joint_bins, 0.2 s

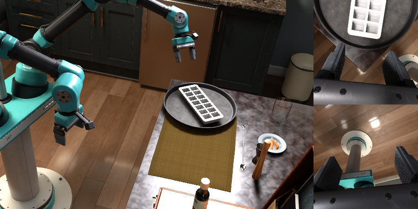R joints -11 23 94 -21 70 20, 599 -270 227, -1 0 -100, 0 -100 0, 94. L joints 17 33 69 14 54 -67, 714 491 165, 45 -37 -81, -63 -77 0, 67. Camera 1289 -1101 1230, -31 71 -63, 89 46 7

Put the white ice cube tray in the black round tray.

128 128 128 128 128 128 254 128 127 129 128 128 128 254
